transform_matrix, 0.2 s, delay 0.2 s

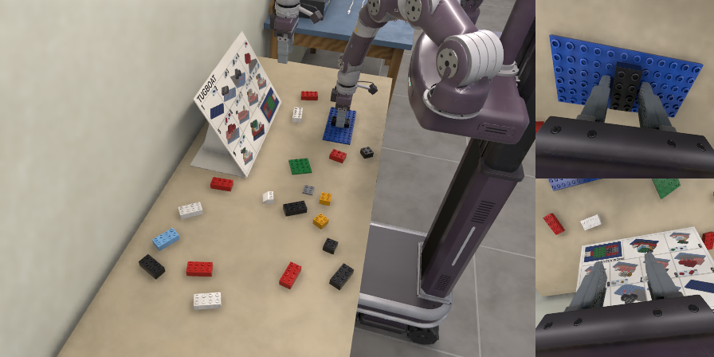R 509 -49 307, 0 0 -100, 0 100 0, 54. L 319 -153 27, -1 0 -100, -1 100 0, 40. Base. Camera 261 1095 954, 18 -68 -71, -96 -27 2
right matrix: -1.000 0.000 -0.005 0.509 0.000 1.000 -0.001 -0.049 0.005 -0.001 -1.000 0.307; gripper: 0.054
left matrix: -1.000 -0.012 -0.006 0.319 -0.012 1.000 0.004 -0.153 0.006 0.004 -1.000 0.027; gripper: 0.040
base: 0.000 0.000 0.000

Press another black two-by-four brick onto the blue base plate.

right matrix: -1.000 -0.001 -0.004 0.509 0.000 1.000 -0.003 -0.049 0.004 -0.003 -1.000 0.307
left matrix: -1.000 -0.013 -0.005 0.318 -0.013 1.000 0.003 -0.152 0.005 0.003 -1.000 0.041
base: 0.000 0.000 0.001
